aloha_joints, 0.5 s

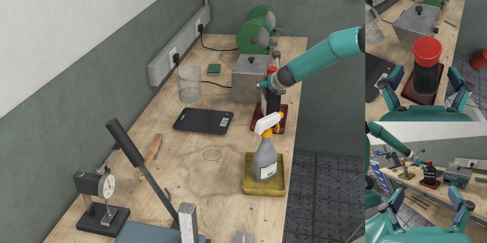R joints 10 11 124 72 74 45, 417 -70 262, 15 99 -7, 99 -15 0, 96. L joints 32 4 120 65 34 65, 502 342 162, 74 -35 -57, -43 -91 0, 96. Torso joints 541. Camera -501 1176 832, 77 -35 -53, -45 -89 -8
[0.552, 0.065, 2.087, 1.126, 0.588, 1.137, 1.00, 0.171, 0.193, 2.156, 1.259, 1.290, 0.778, 1.00, 0.541]

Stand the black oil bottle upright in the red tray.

[0.561, 0.029, 2.082, 1.074, 0.614, 1.193, 1.00, 0.171, 0.192, 2.156, 1.259, 1.291, 0.778, 1.00, 0.541]
